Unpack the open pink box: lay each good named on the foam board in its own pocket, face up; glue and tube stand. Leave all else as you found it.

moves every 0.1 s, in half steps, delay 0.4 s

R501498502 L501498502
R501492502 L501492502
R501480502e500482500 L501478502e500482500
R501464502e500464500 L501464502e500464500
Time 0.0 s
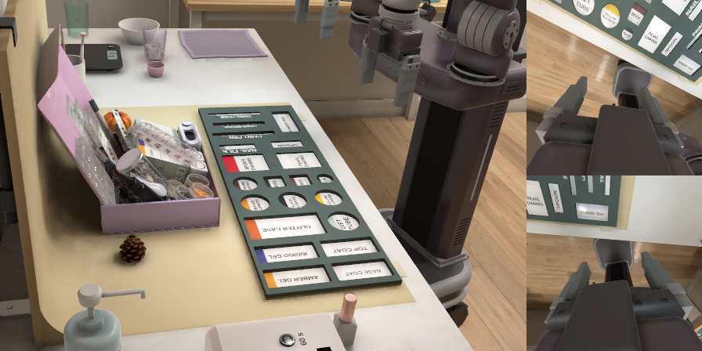C532 R538620600501600500450501587094e572528649 L566621523500600500450500587094e610530565

R501458502e499456498 L501458502e499456498
R501464502e499462498 L502464503e499462498
R501478502e499476498 L501476502e500476500
hold
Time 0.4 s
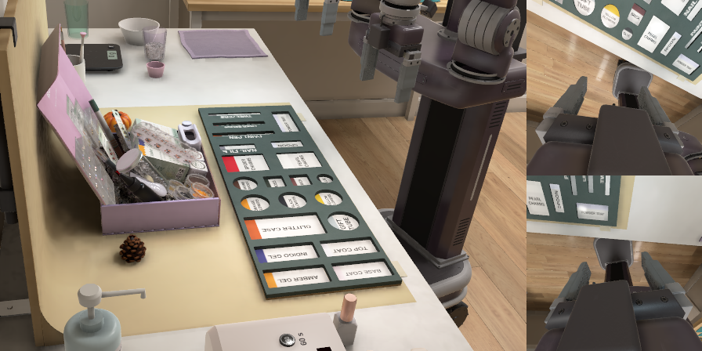C532 R538617600501600500450501587094e572527650 L566618523500600500450500587094e610529565

hold
hold
hold
B500501500
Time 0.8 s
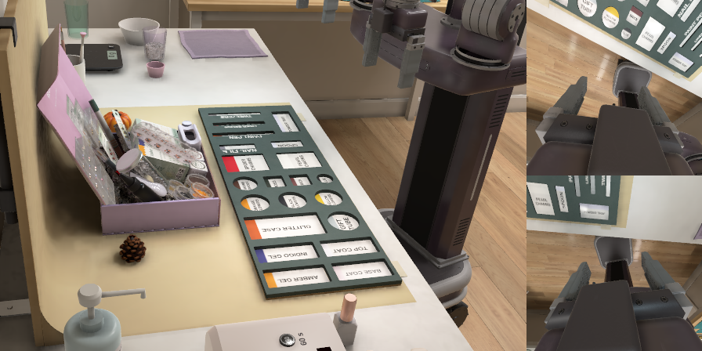C532 R538611600501600500450501587094e572519649 L566612523500600500450500587094e610521565

B503505498
B508513494
B514522490
B519530486
B523538483
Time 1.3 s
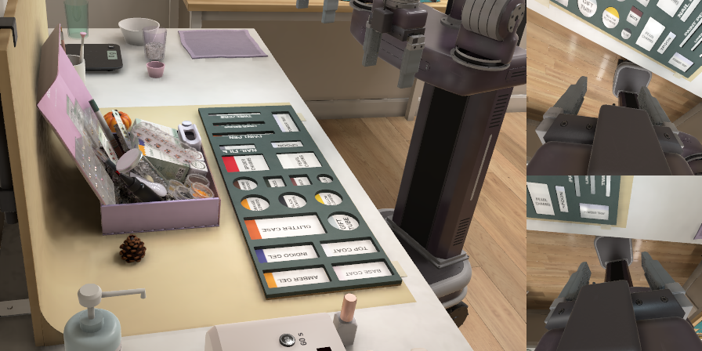C532 R538611600501600500450501587094e572519649 L566612523500600500450500587094e610521565

B527544480
B531550477
B534554476
B537557474
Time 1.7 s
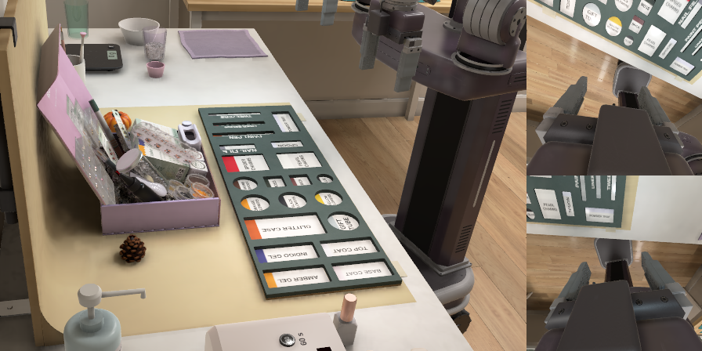C532 R537611595501600499452501588094e572519641 L563611518500600499452501588094e607521555

B538559473
B538559473
B537558473
B535556474
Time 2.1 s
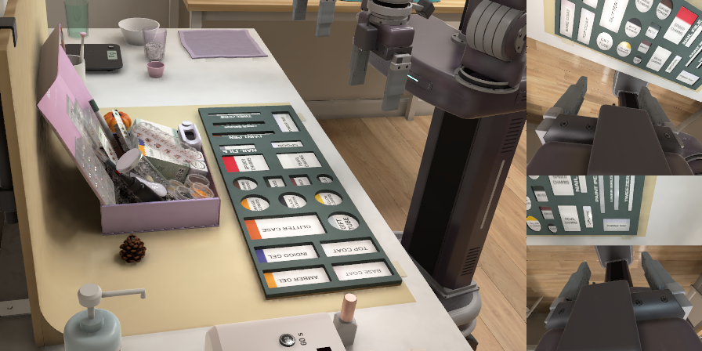C532 R534611574501600499459501591094e571519620 L554611495500600499458500591094e601521532

B533553476
B530548478
B526542481
B522535484
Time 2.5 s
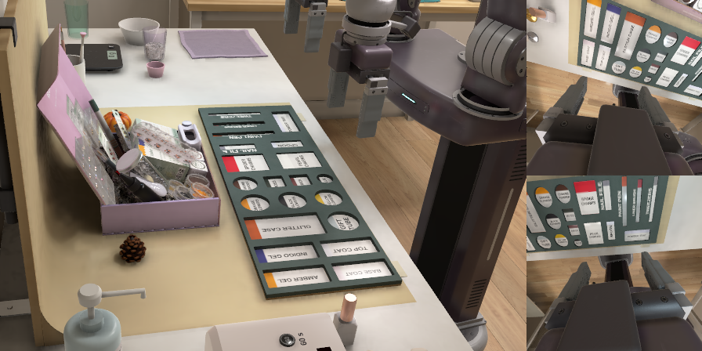C532 R527611551501600500466501594094e568519594 L541612471500600500466500594094e591521505

B517527488
B512519491
B506511495
hold
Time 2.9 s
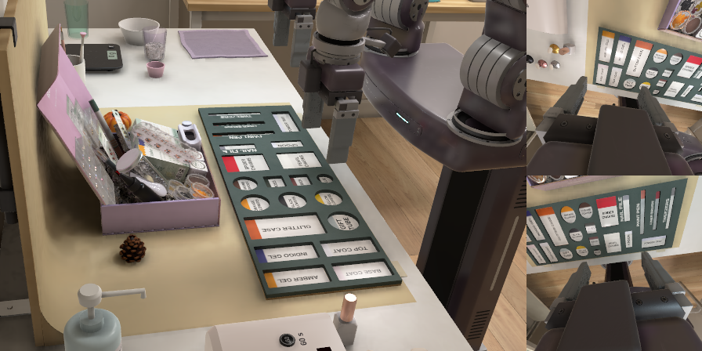C532 R521611534501600500472500596094e565519574 L530612453500600500471500596094e582521483

hold
hold
hold
hold
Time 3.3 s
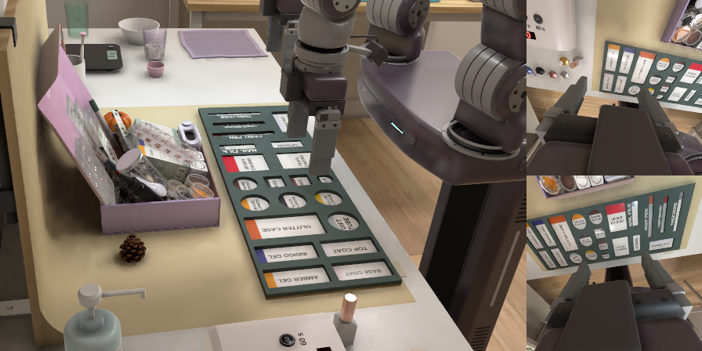C532 R517611525501600500475500597094e563519565 L524612444500600500475500597094e577521473

hold
hold
L502498503
hold
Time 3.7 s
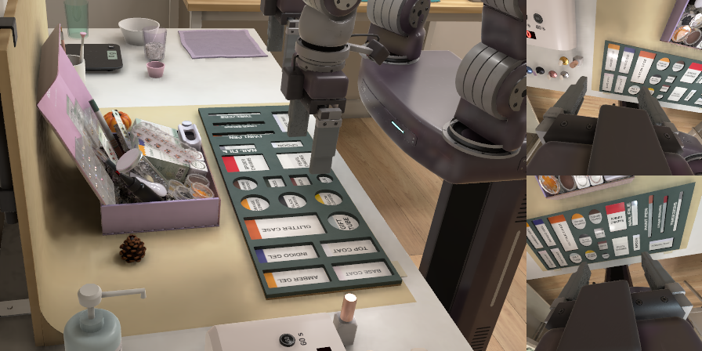C532 R518611526501600500475501597094e563519565 L524612445500600500475500597094e577521473

hold
R488512522500496500500 L486506522499506503500
R475526546500492500500 L465514545497510507493
R460542570500488500500 L446524570497516509500
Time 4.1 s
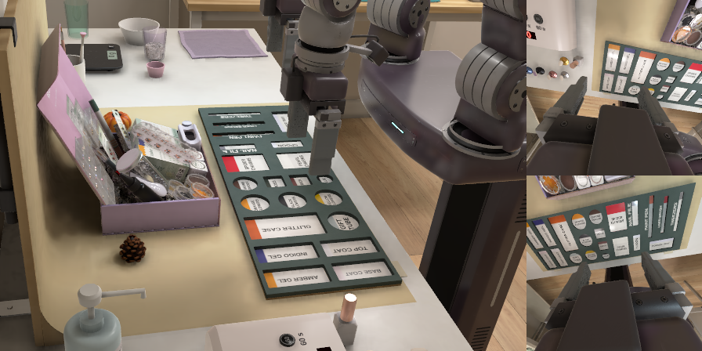C532 R518611526501600500475501597094e563519565 L524612444500600500475500597094e577521473

R449550585500484500500 L436528584496522512486
R444556593500480500500 L429530591494526516500
R444556596501478502500 L425532593492526517479
R444556596501480502500 L426532595492530517500
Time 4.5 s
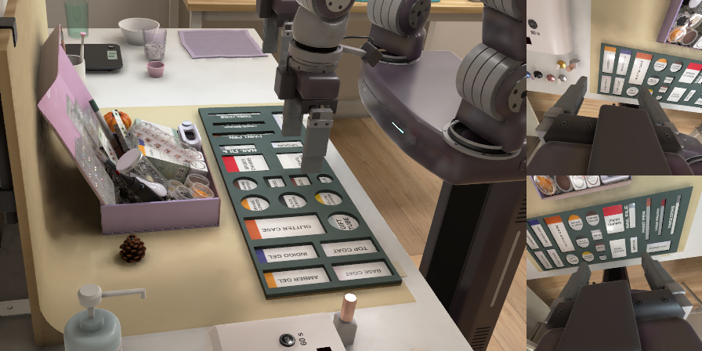C532 R516613528501600500473501596094e561519565 L522613447499600499477500597094e576522474

R443556594501480502500 L426532595492532517490
R444556593501484502500 L426532595492530517500
R448552588502488503500 L425532593492528517500
R458542574502492503500 L425532593492526517500
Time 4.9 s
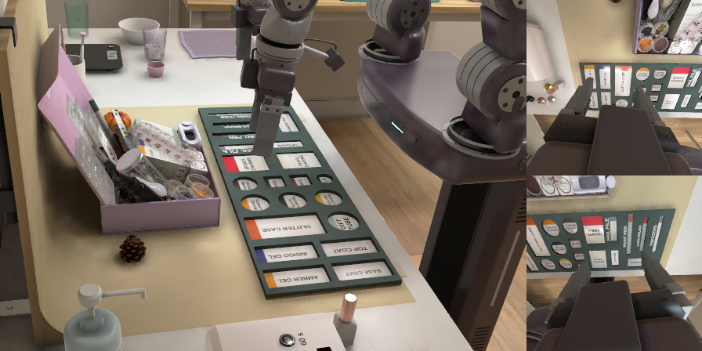C532 R503625548502600499460502591094e551523567 L505620466488599495495504600073e568524480

R469530554502494503500 L428532594493522514500
R483514528 L431532592495518511500
R496504508 L434532585496514508500
R502498499 L446534560497508507500
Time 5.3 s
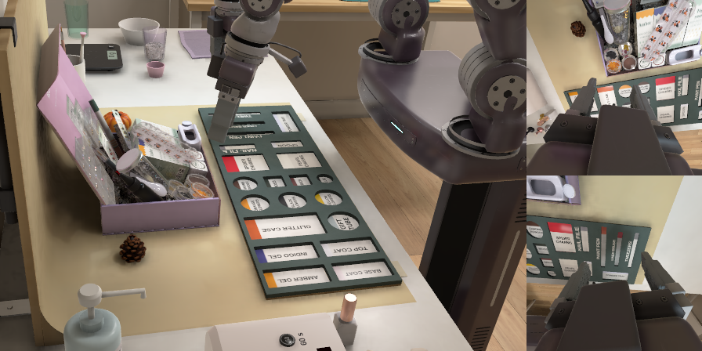C532 R491637567502600498449502586094e538529573 L489627486476597492515512598063e558530488

L463534534501504504500
L483522514
L495508503501502502500
hold
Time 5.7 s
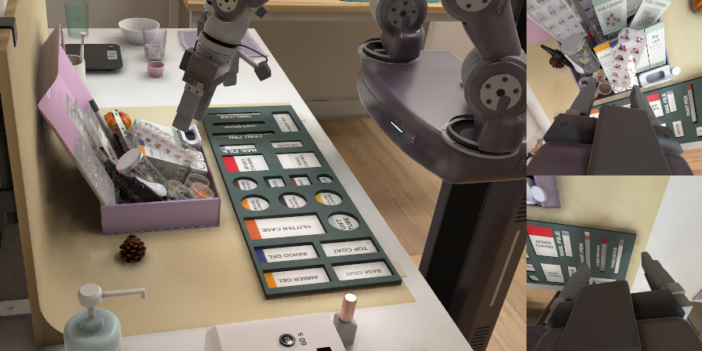C532 R487642574501600499447501585094e533532576 L474634505469595491527518594063e548540498

hold
hold
hold
L502496496
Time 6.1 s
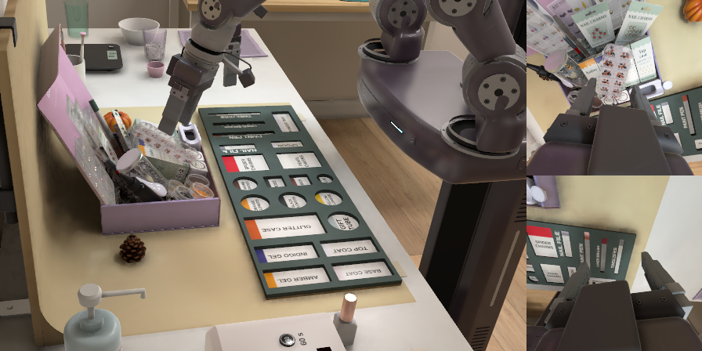C532 R487642574500600499447501585094e533532576 L469639510467594491529519594063e543545501

R503496498
L503496498
hold
R502498499
hold
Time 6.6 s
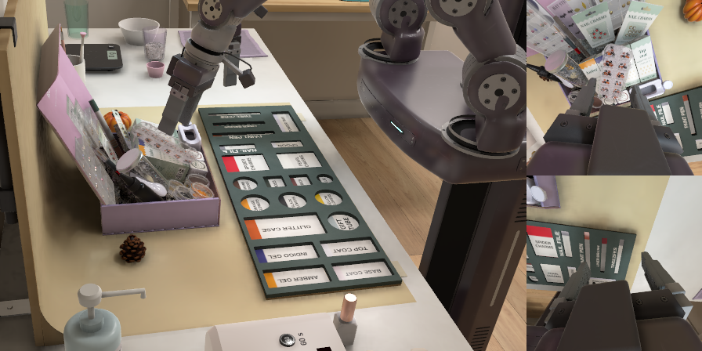C532 R487642574500600499447501585094e533532576 L469639509467594491529519594063e543545501

L498508497498500501504
L489526495
L484538494
L485536496
L491524497501500502500
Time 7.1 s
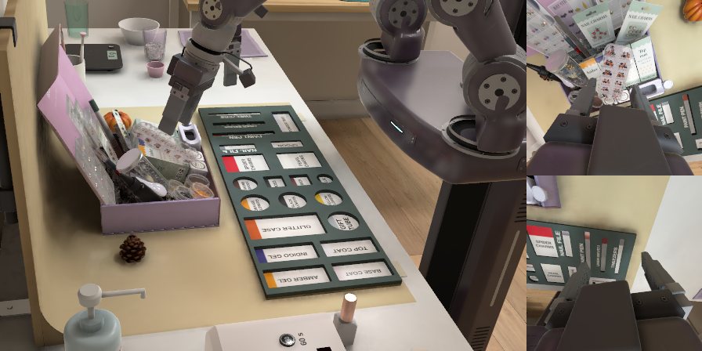C532 R487641574500600499447501585094e533532576 L469639509467594491529519594064e543545501

L499510498
hold
hold
L502498499500500500497
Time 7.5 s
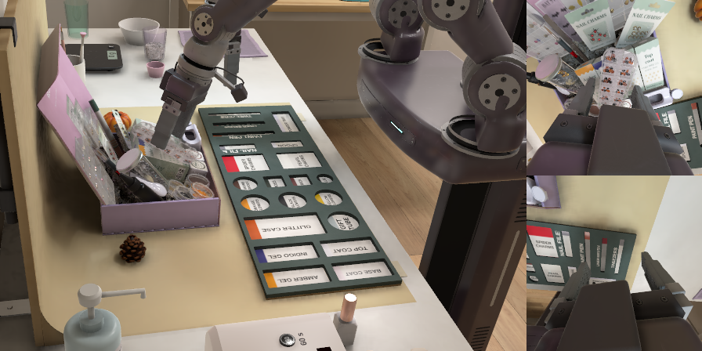C532 R487641574500600499447501585094e533532576 L466647508467594491529519594067e539551501

hold
L502498499500500500497
hold
L502498499500500500497
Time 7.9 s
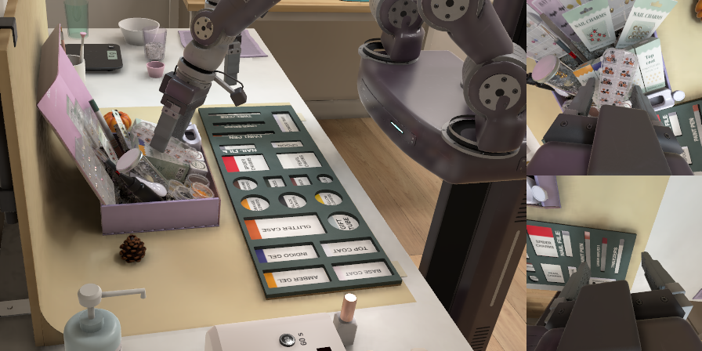C532 R487641574500600499447501585094e533532576 L466647508466594491529519594066e539551501

hold
L502498499500500500497
hold
L502498499501500502497
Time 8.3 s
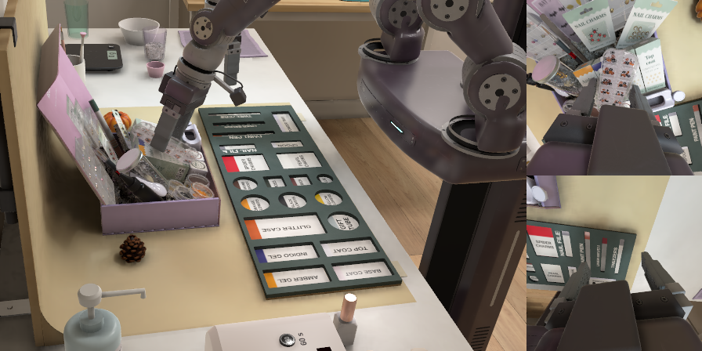C532 R487641574500600499447501585094e533532576 L465648508466594491529519594058e539552501

hold
hold
hold
L503486501
L508474497500498500500
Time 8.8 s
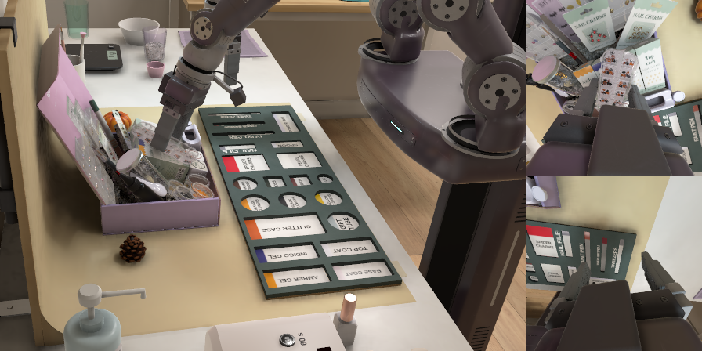C532 R487641574500600499447501585094e533532576 L465648508466594491529519594057e539552501

L534464479504490495500
L565464461508480490500
L595474444512472485500
L612488434513466479500
L620498431513460477500
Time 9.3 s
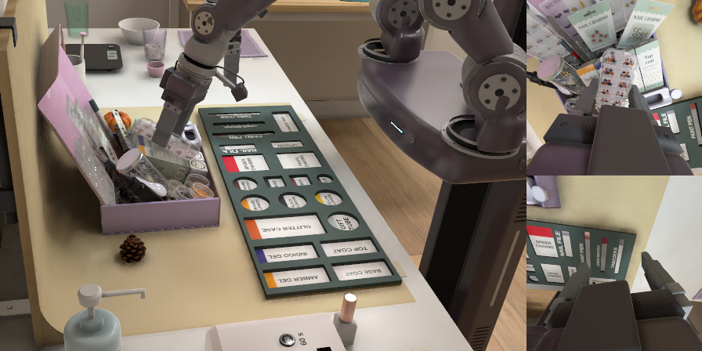C532 R487641574501600499447501585094e533532576 L466644508467594491528519594057e540550501

L622506430512456475500
L619520433510460476500
L614540436510466479500
L604560440506474484500
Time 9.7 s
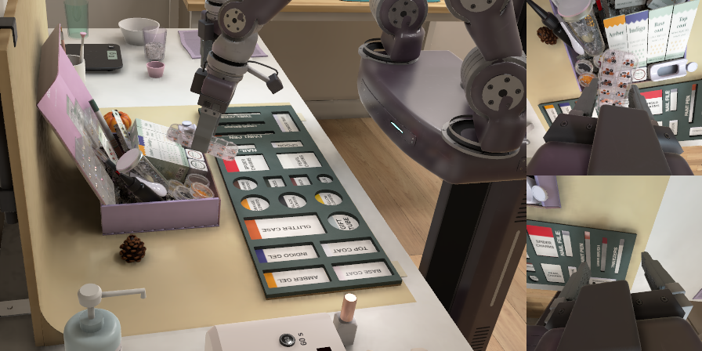C532 R487641574501600499447501585094e533532576 L486640496479598494509508599057e549539494

L592570448502482489500
L566566463500488493500
L542556477501494494500
L521532488
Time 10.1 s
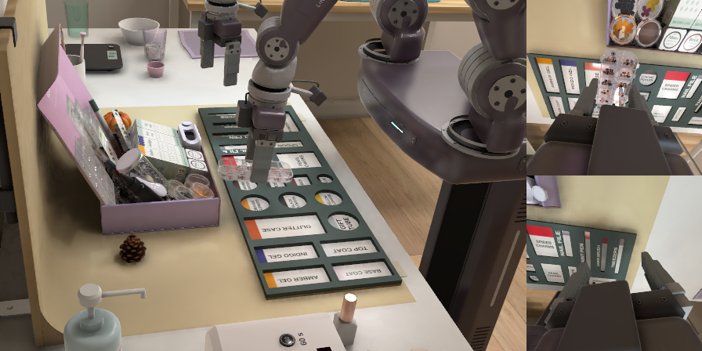C532 R487641574501600499447501585094e533532576 L507645485493600498485501599057e555534486

L508510497
hold
hold
L502498499
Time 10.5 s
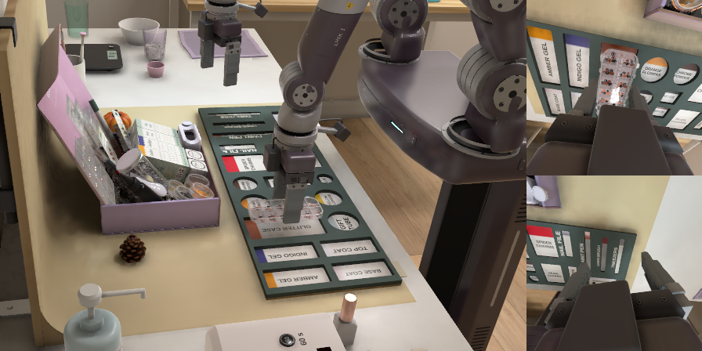C532 R487641574500600499447501585094e533532576 L522660476500600500475500597057e552539481

hold
L502506499
L502518499
L500526500
L500524500
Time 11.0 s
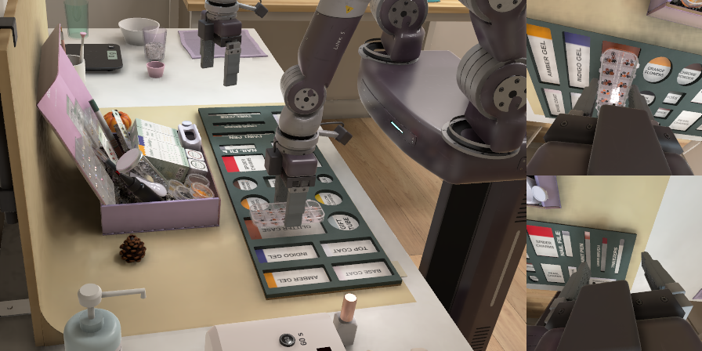C532 R487641574500600499447501585094e533532576 L522660476500600500476500597057e551540480

L503516501500500500511
L503506501
hold
hold
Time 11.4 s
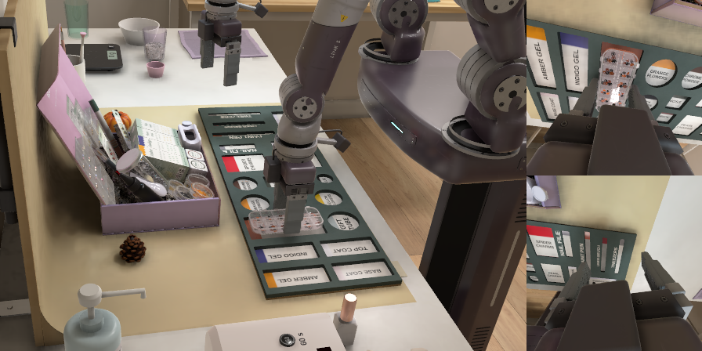C532 R487641574500600499447501585094e533532576 L522665476500600500476500597057e549543480

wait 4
L503500501
hold
hold
hold
R496498486500520500493 L500486500
R491498472500542500484 L501472497
R487498463500554500500 L498454479500506500500
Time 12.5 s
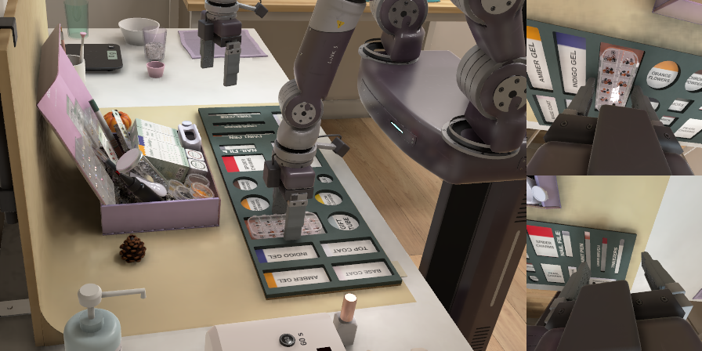C532 R487641574500600499447501585094e533532576 L522666476500600500476500597068e548544480

R486498461500560500491 L494442458500514500500
R487498463500562500500 L487438434500522500500
R487498463499562503491 L483438417500528500500
R488498465499562503500 L483440410500530500500
